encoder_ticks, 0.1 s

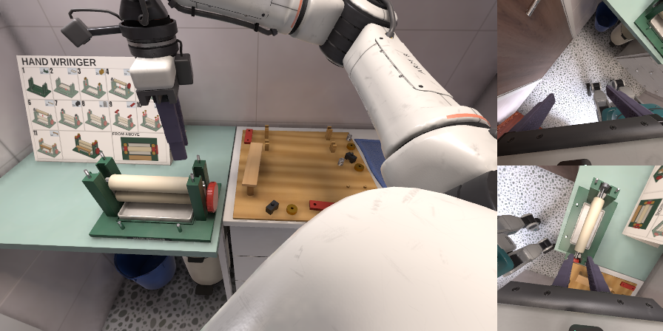R joints 109 46 -88 99 -74 104 3, 449 -223 1078, 1 0 -100, 79 -62 1, 32. L joints -12 129 43 110 135 -98 42, 335 286 1176, 0 0 -100, 0 -100 0, 128. Torso joints 358. Base. Head -48 42. Camera 126 -62 1334, 50 -55 -67, -74 -67 0
3294,2571,1050,3174,1204,3227,2084,32,1914,3515,2532,3298,3587,938,2527,128,358,0,0,2048,1506,2526

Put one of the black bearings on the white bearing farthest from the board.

3280,2682,1067,3290,1211,3235,1986,32,1915,3515,2532,3298,3586,938,2528,128,358,0,0,2048,1507,2526
